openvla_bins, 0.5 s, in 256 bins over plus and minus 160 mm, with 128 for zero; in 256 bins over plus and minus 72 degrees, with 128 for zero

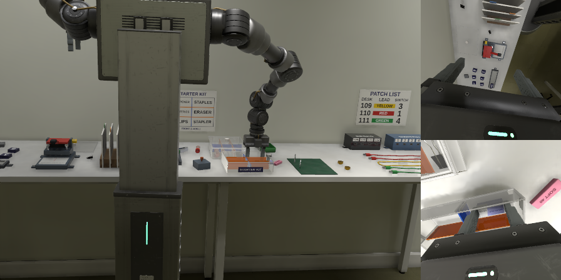R 206 96 1988, -4 96 26, 99 1 14, 56. L -577 -393 1819, -4 96 26, 5 27 -96, 110. Base. Camera 1431, 4 -96 -27

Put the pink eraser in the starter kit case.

129 116 125 128 128 128 130 128 128 128 128 128 128 255 128 128 128
